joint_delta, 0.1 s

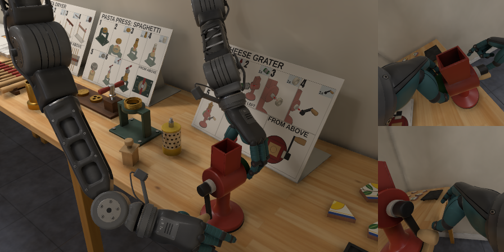R joints 17 4 0 30 121 -44 -88, 547 -145 71, 27 75 -60, 94 -6 35, 39, tips 15 10 124, 15 84 125, 6 44 74, -10 40 66. L joints 11 9 -46 82 -9 -53 57, 482 -1 130, -1 -17 -99, -100 -3 1, 47, tips 14 -15 124, 21 -82 125, 4 -72 124, -12 -74 122. Torso joints 689. Camera 865 -547 637, -61 60 -52, 71 71 0

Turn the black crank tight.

R402507503587520445522501t500500500i501500500m500500500r500500500 L500500500499500500500485t503481497i499516498m500500499r500500500
